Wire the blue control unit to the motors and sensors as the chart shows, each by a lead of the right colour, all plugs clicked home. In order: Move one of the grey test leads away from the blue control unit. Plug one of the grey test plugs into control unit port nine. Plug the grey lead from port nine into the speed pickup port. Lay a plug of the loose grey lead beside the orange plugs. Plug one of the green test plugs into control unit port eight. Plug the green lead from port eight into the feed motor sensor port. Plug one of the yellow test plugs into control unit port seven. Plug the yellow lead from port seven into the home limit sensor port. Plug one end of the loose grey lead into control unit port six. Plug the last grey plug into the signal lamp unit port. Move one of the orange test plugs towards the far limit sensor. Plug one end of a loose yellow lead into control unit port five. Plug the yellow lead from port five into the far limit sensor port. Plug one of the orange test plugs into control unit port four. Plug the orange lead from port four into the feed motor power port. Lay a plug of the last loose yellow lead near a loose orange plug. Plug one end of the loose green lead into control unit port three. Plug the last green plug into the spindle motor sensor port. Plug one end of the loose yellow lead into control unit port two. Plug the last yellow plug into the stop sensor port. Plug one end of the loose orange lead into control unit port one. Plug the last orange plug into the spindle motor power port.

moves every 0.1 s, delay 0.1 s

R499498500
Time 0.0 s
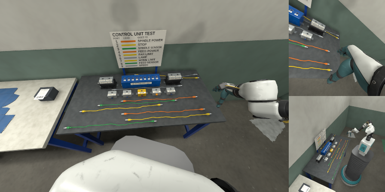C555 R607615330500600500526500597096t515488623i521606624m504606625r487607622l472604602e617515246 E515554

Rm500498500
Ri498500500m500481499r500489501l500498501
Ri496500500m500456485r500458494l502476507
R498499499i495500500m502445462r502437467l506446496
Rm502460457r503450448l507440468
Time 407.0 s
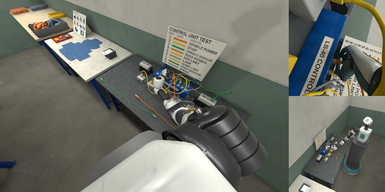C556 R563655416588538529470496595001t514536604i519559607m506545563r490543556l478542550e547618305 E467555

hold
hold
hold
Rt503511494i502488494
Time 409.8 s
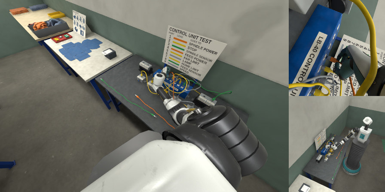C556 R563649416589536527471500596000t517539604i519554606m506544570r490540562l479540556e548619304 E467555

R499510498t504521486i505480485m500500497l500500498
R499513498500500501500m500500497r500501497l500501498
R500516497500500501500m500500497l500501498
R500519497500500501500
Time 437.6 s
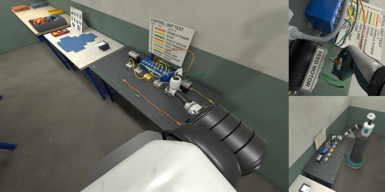C556 R590646407587538531470491595004t520533606i519558606m506545562r489544555l477543551e576613294 E467555

hold
hold
R500500500495501497500
R501503500491502495500
R500504501492501495500t500511495r500499500l501499500
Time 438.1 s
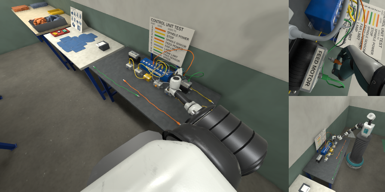C556 R591646408588537529470496595004t520533606i519558606m506545562r489544556l477543551e574614295 E467555

R499504500495501496500
R499504499
R499503499499500499500
R499502500
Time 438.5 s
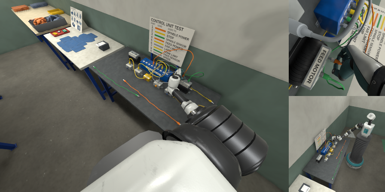C556 R591648407590535525472504596004t519533606i519558606m506545562r489543556l478542551e571615296 E467555

R499502499
hold
Rt502513493i502489494
Rt502515492i502487493
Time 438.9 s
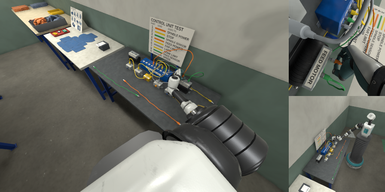C556 R591649408590534526471504596004t518534606i519558606m506545562r489543556l478542551e571615297 E467555

R500502499t502518490i502485491
Rt503519489i502482489
Rt504521487i503481487
Rt504522486i504480487
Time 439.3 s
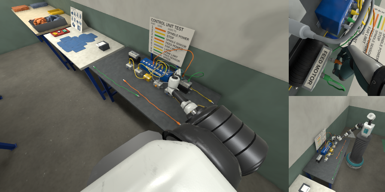C556 R591649408590534526471504596003t518534606i519558606m506545562r489543556l478542551e571615297 E467555

hold
hold
R500497499501500500500
R500494500503500500500
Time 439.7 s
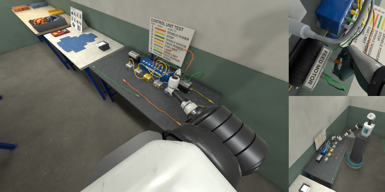C556 R591649408590534526471503596002t518535606i519558606m506545562r489543556l478542551e571615297 E467555

R501493500506499501500
R501494500508499501500t502518490i503483490
Rt502514493i503487493m500500499r500501499l500501499
R499498499502500500500t501510495i501491495
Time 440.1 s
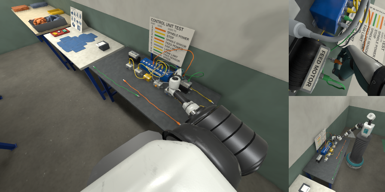C556 R591647408590533529471495595003t519534606i519558606m506545562r489543556l478542551e573614295 E467555

Rt501509495
Rt501510495i502491496m500500501l501500500
hold
hold
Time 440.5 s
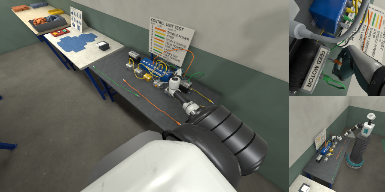C556 R591647408590533529471495595004t519534606i519559607m506545562r490544555l478542550e573614295 E467555

R499498499497500498500
R499499499495500496500
R499501500496500496500
R499502500
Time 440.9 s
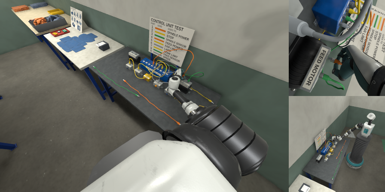C556 R591648408591531528470500596004t519534606i519559607m506545562r490544555l478542550e572615296 E467555

R499503499
R499503499
hold
Rt501511495i501489494r500499501l500499501
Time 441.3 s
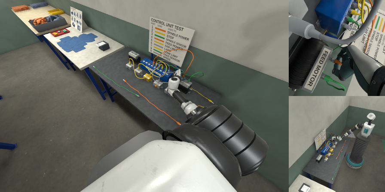C556 R591649409591530528470501596003t518534606i519559607m506545562r490544555l478542550e570615296 E467555

Rt502514493i502487492
R500500499t502516491i503485491
Rt503520489i504483489
R499501497505500497500t503522487i504481487
R498503496509500495500t503522486i504480486
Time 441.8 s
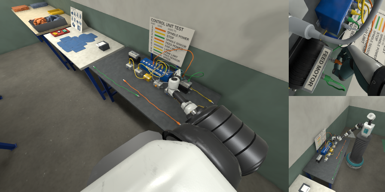C556 R591649409591530528470500596003t518534606i519558606m506545562r490543556l478541551e570615296 E467555

R498505497508500496500
R499507498504500499500t504522487
R500510498502500501500
R500512498502500501500
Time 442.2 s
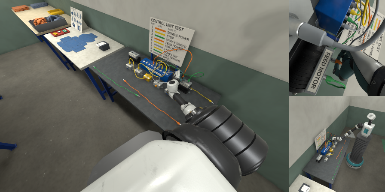C556 R591650408592523531470493595002t517535605i519559606m506545562r490543556l478541551e569616296 E467555

R500515497502500501500
R501517497502500501500t505521487i504480487
R501516497
hold
